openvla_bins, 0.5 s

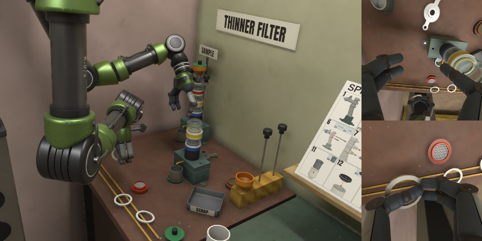R -198 138 1111, -4 93 37, 48 34 -81, 0, tips 0 -6 129, 12 7 130, -12 6 130. L 6 -34 1218, -5 91 41, 58 36 -73, 61, tips 0 40 138, 12 -38 140, -12 -38 139. Base. Camera 695, 5 -91 -42

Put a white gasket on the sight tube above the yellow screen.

197 72 121 133 128 129 0 128 128 128 128 128 128 128 128 128 114 167 169 129 120 125 124 128 128 128 128 128 128 128 128 128 128 128 128
